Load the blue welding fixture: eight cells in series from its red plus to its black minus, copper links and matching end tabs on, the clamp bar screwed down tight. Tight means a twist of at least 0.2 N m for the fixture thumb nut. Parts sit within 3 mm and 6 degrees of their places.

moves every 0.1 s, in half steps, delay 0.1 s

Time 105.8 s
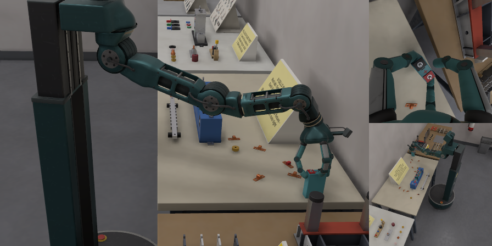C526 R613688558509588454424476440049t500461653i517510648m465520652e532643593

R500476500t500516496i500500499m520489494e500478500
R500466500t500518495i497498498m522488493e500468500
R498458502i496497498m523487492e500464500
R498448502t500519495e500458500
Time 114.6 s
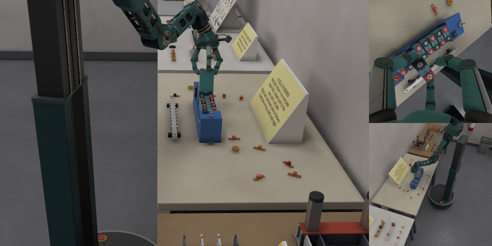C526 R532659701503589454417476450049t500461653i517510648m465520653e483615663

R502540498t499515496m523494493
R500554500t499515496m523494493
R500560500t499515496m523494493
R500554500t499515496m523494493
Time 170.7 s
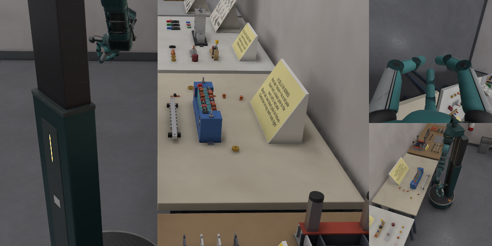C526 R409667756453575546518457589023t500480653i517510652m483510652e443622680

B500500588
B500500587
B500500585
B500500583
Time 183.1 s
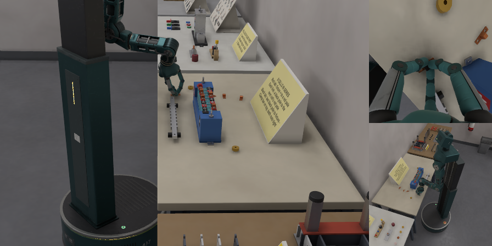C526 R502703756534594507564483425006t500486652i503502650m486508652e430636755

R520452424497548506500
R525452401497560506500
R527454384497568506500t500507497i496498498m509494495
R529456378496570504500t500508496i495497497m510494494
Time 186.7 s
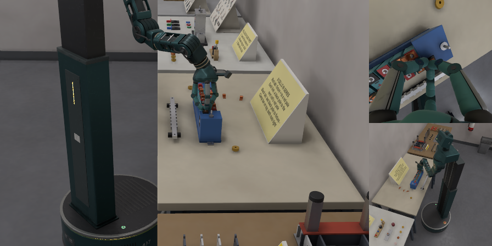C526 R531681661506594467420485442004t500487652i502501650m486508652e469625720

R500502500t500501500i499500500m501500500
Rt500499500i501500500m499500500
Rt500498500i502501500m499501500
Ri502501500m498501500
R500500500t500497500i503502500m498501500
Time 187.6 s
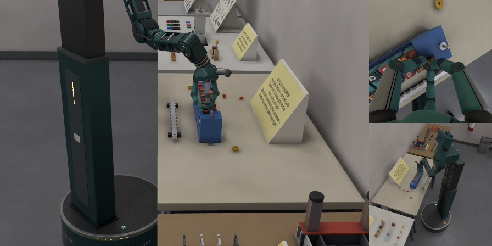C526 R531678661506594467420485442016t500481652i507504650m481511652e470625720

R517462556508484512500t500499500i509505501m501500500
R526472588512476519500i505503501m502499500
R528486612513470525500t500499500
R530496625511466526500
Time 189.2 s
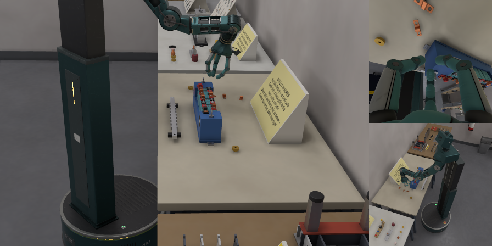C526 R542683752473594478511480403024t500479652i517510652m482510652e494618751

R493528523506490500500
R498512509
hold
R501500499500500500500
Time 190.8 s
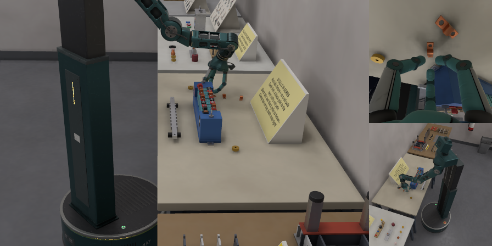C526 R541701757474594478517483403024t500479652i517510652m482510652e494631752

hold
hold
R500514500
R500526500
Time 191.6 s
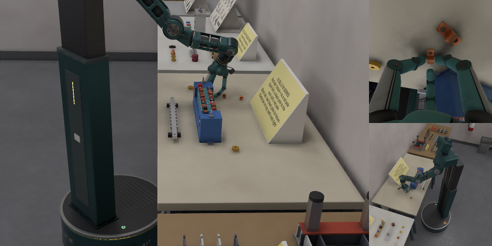C526 R541707757473594479517483403019t500482652i515509652m484509652e497629752

Rt500504500i496498500m503498500
R500502500t500504500i498499500m503498500
Rt500499500i501500500m503498500
Rt500498500m504498500
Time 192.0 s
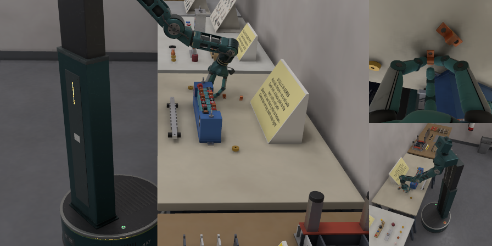C526 R541707757473594479517483403015t500484652i514508653m487508652e497628752

Rm504498500
Rm504498500
Rm504498500
Rm504498500
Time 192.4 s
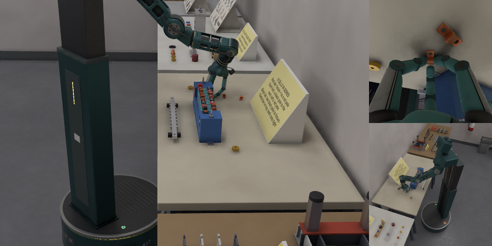C526 R541707757473594479517483403012t500483652i514508652m491505652e497628752

Rm504498500
Rm504498500
Rt500501500i497498499m502499499
Rt500505498i493496496m506497495
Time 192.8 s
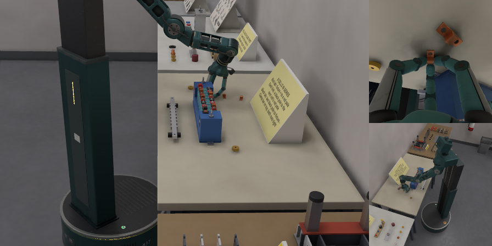C526 R541707757473594479517483403009t500483652i514508652m495503652e497628752

Rt500508497i488493494m510494493
Rt500508496
Rt500508496m508495495
hold
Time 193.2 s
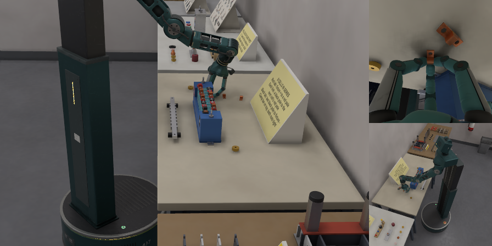C526 R541707757473594479517483403006t500485651i513507651m497502650e497628752

Rm507496495
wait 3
R500500497
hold
hold
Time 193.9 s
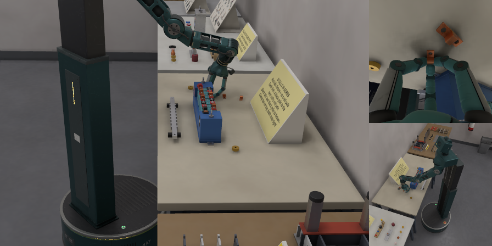C526 R541707756473594479517483403006t500485651i513507651m497502650e497628752

hold
R500484500
R500466500499502499500
R504444496499514499500i489493494m506496496
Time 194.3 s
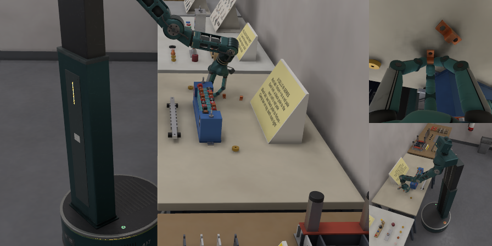C526 R541704756473594479517483403006t500485651i513507651m497502650e496630752

R507426490499528499500
R512406475498548496500
R511396461497564494500
R505404440497576494500
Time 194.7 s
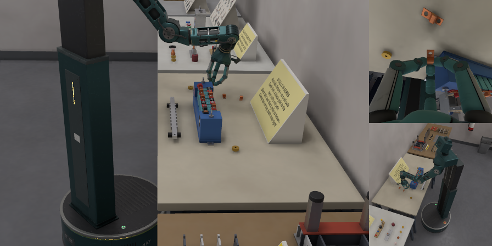C526 R544683751471595488478482404006t500485651i512507651m496502650e492633748

R498422422497582497500
R489444401499588499500
R486464387497590500500
R478480378499590501500
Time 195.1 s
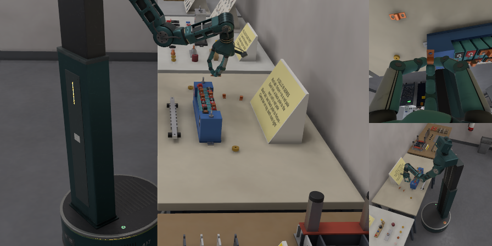C526 R542673733470595504431481430006t500485651i512507651m496502650e487635737

R475488372500590500500t500508496i490493494m505496497
R471492368501590499500
R468496369501588499500
R467500370503584497500
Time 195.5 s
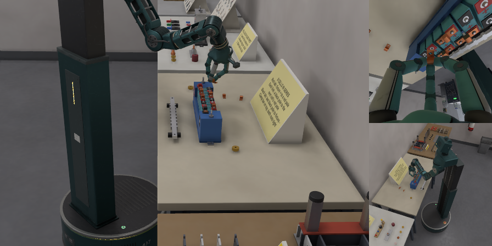C526 R536671706479595523402482487006t500485651i513507651m496502651e480636725

R465506374503578497500
R468514393503566497500
R474520415503554497500
R485526446500534497500
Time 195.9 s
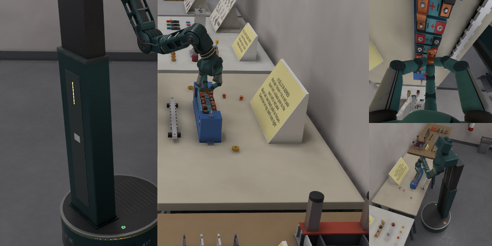C526 R530674682498594534409484538006t500485651i513507651m496502651e473635717

R491528471499518499500i490493494m505496497
R497520492i490493494m505496497
Ri490493494m505496497
Rt500509496i490493494m505496497
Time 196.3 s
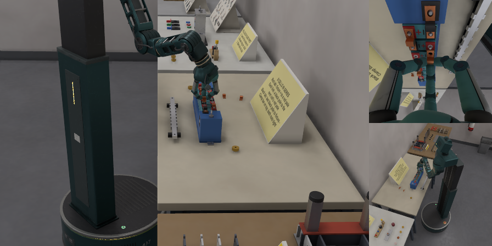C526 R529677680499594533411484542006t500485651i513507651m496502651e472636717

Ri490492494m505496497
R500502500i490492494m505496497
R500504500500498500500i490492494m505496497
R500506500500496500500i490492494m505496497
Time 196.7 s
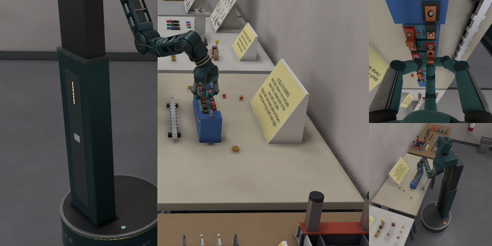C526 R529678680499594533410485541006t500485651i513507651m496502651e472636717

R500508497501496501500i490492494m505496497
R500510497501496501500i490492494m505496497
R500512500i490492494m505496497
R500514500i490492494m505496497
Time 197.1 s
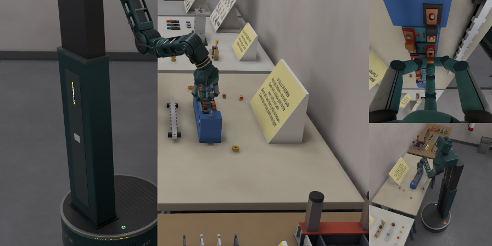C526 R529680679498594534409484539006t500485651i513507651m496502651e472635716

R500510500i490492494m504496497
R500504500i490492494m504496497
Ri490492494m504496497
Ri490492494m504496497
Rt500507497i492494496m503497498
R500502500t500502499i497498499m501499499
Rt500499500i501500500m499500500
Rt500499500i501501500m499501500
Rt500498500i502501500m498501500
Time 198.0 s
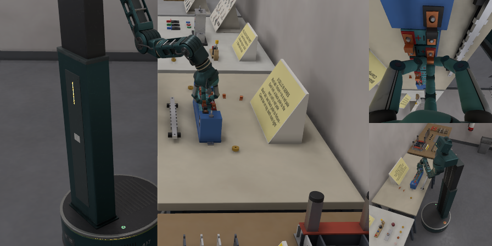C526 R529681679498594534409484539010t500483652i515508652m495503650e472635716

Rt500498500i502501500m497502501
R499498501t500497500i503501500m496502501
R499484501m496502501
R501468501m495503501
R513460515493494502500m491505501
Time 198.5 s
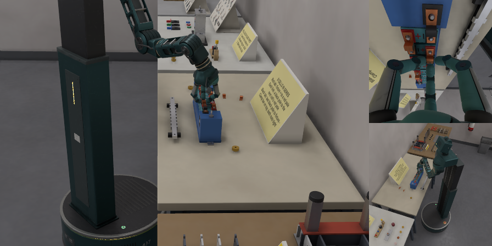C526 R529678679498594533409484539016t500480652i517510652m492505651e472635716

R527460535486488504500t500500501m491505501
R546470566476478505500
R561482590468472506500t500499501i501501501
R572494608465466506500m498501500
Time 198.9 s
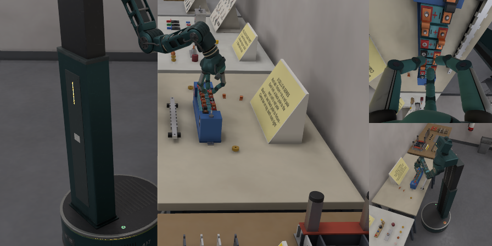C526 R539672694490599513404487526023t500480653i517510652m483510652e477636724

R575500614466466505500
R575502614468466506500
R574502615468466506500
R571502615469466507500
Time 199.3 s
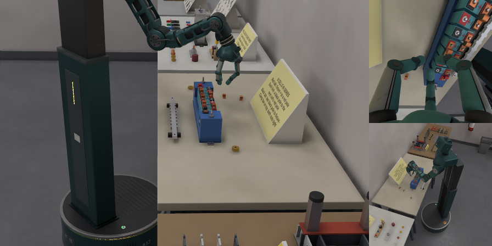C526 R555672717485598486401486505025t500479653i518510653m482510652e485636739

R570504617469468507500
R568504618469468507500
R565502616471468509500
R558500606475470507500
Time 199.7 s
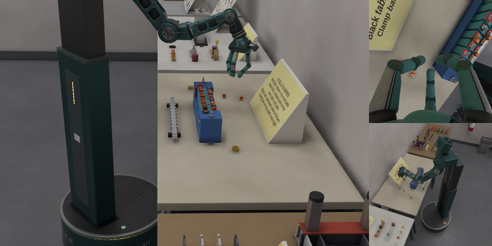C526 R567673738485592464403479488025t500479653i518510653m482510652e495631754

R550500594478474504500
R535500569483480501500
R522500547489486501500
R510500522494492500500
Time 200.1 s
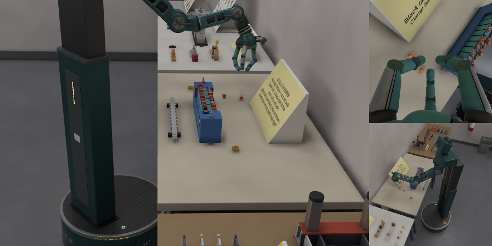C526 R576672753489586450406474476025t500479653i518510653m482510652e501624765

hold
hold
hold
hold
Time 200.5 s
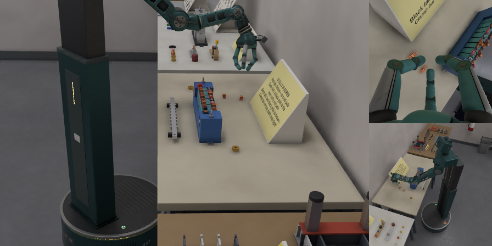C526 R576672754490585449407474475025t500479653i518510653m482510652e501624765

R500504500
R500514500e501514499
R500528500e501530499
R500544500e500542500
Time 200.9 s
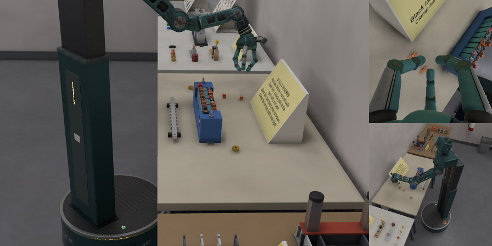C526 R576676754490585449407474475025t500479653i518510653m482510652e501627765

R500554500e500544500
R500552500e500544500
R500544500e500544500
R500542500e500544500
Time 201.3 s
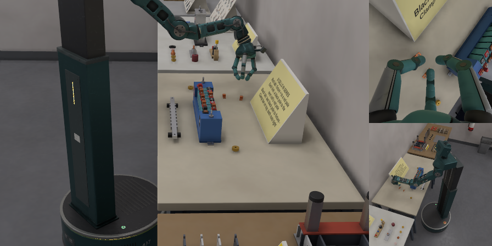C526 R576687754490585449407474475025t500479653i518510653m482510652e501636765

R500542500e500544500
R500544500e500544500
R500544500e500544500
R500542500e500544500
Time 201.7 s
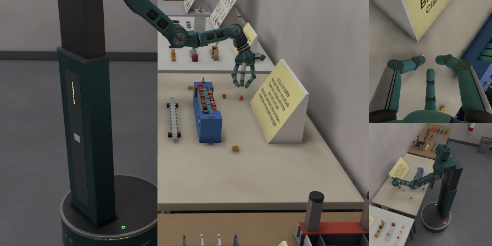C526 R576696754490585449407474475025t500479653i518510653m482510652e501645765

R500536500e500544500
R500524500e501538499
hold
R500502500
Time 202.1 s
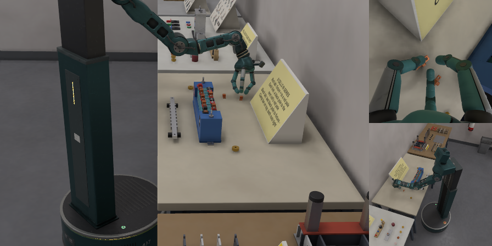C526 R576701754490585449407474475025t500479653i518510653m482510652e501652765

hold
hold
hold
R500514500
R500526500501500501500
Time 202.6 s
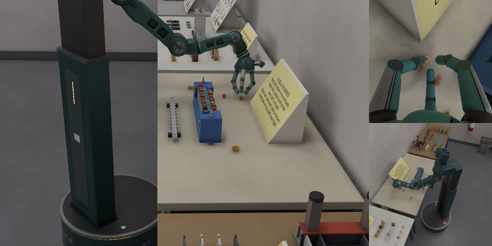C526 R576702754490585449407474475025t500479653i518510653m482510652e501652765

R500528500
R500522500t500503500i497498500m502499501
R500514500t500506500i495497500m504498501
R500508500m504498500
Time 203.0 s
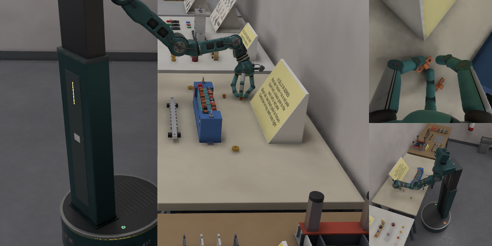C526 R576706754489586450407474475022t500481653i517510653m483510653e501652765

Rt500505500i495497500m505497500
Rt500500499i495497500m501499500
Ri495497500
Rt500499499i494497499
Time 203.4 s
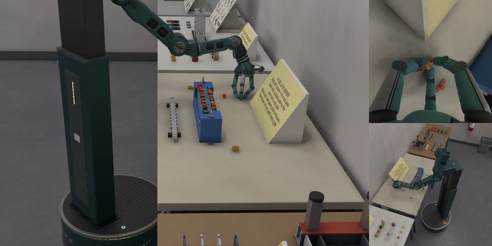C526 R576707754490586450407474475013t500484653i511506653m486508653e501652765

Ri494497499
Ri498499499m502499499
Rt500504499i495497497m507496497
Rt500507497i492495494m511493494
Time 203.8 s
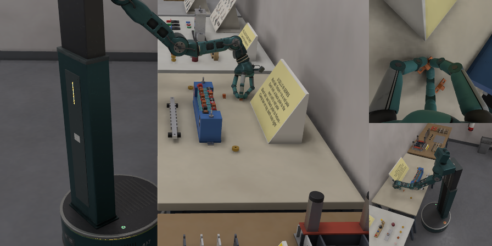C526 R576707754490586450407474475009t500484652i506503652m486508653e501652765

Rt500509496i490494493m513492493
hold
R500498500t500509496i493496496
R500486500i494496496
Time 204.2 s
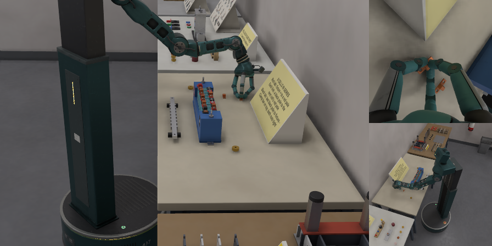C526 R576707754489586450407474475005t500485652i503501650m487507652e501652765

R499472499
R487456494490492499500
R471446484482484500500
R450440466486484501500
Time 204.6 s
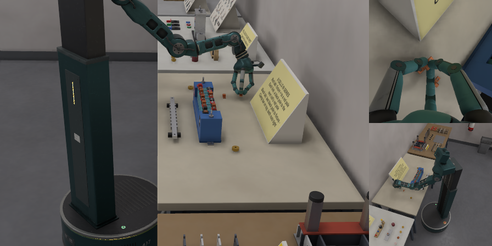C526 R574699752493582444408473471005t500485652i503502650m487507652e498656765

R438434444497492503500
R428432424504496504500
R421430412510498504500m512492493
R413434405510496501500
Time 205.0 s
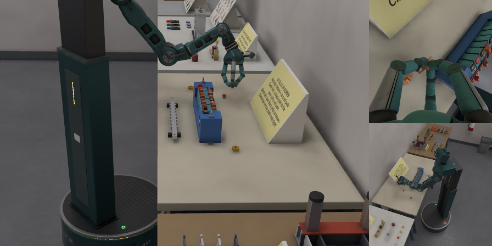C526 R559684738495584445410473466005t500485652i503501650m487507652e488664757

R412438404508492500500i495496497m512492493
R409452407504490498500m512491493
R415470415500490500500m512491493
R438498441499492504500i495496496m512491493
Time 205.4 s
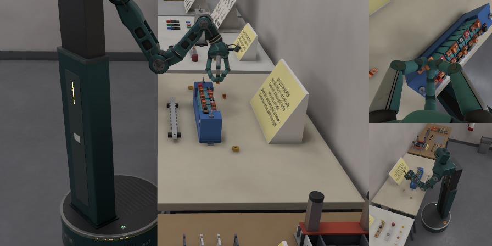C526 R541674719501586448412476458005t500485652i503502650m488507652e480669747

R466520466500494506500i495496496m512491493
R487520488i495496496m511491493
R496508496i495496497m511491493
R500500500499502501500i495496497m511491493
